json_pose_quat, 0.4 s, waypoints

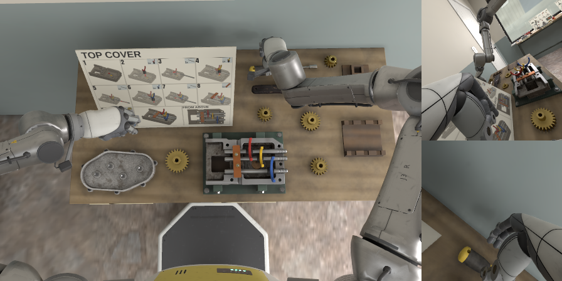R 703 -177 74, 0 -3 -100, 100 5 0, 46, tips 13 19 134, 26 82 135, 7 81 136, -11 43 71. L 459 210 195, 7 -33 -94, -30 89 -34, 0, tips 22 -48 87, 19 -51 134, 6 -47 80, -11 -43 72. Base. Camera 273 -6 1051, 18 1 -98, -1 -100 -1
{"right": {"position": [0.703, -0.177, 0.074], "rotation": [0.013, 0.690, 0.724, -0.010], "gripper": 0.046, "thumb": [0.013, 0.019, 0.134], "index": [0.026, 0.082, 0.135], "middle": [0.007, 0.081, 0.136], "ring": [-0.011, 0.043, 0.071]}, "left": {"position": [0.459, 0.210, 0.195], "rotation": [0.009, -0.158, 0.972, -0.171], "gripper": 0.000, "thumb": [0.022, -0.048, 0.087], "index": [0.019, -0.051, 0.134], "middle": [0.006, -0.047, 0.080], "ring": [-0.011, -0.043, 0.072]}, "base": [0.000, 0.000, 0.000]}

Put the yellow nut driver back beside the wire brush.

{"right": {"position": [0.687, -0.195, 0.108], "rotation": [0.036, 0.691, 0.721, 0.018], "middle": [0.006, 0.082, 0.136], "ring": [-0.011, 0.044, 0.070]}, "left": {"index": [0.019, -0.052, 0.135], "middle": [0.007, -0.047, 0.080], "ring": [-0.011, -0.043, 0.071]}}
